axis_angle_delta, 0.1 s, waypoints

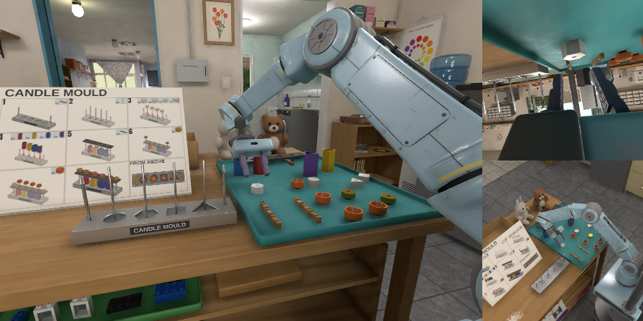R 505 174 58, -72 1 -69, 0 -100 0, 41. Base. Camera -26 321 232, 94 -23 -25, -24 -97 -1

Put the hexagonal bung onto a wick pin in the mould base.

position: 0.0 0.0 -0.4; rotation: 1.00 -0.05 -0.04 0.1
base: 0.0 0.0 0.0
